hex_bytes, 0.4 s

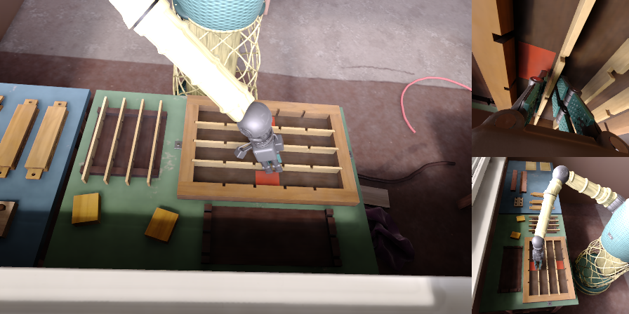R 197 803 456, 39 92 0, 0 0 100, 20. Camera 836, 9 86 51, 99 -10 0

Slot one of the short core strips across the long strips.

7FC8037EE800800800D15
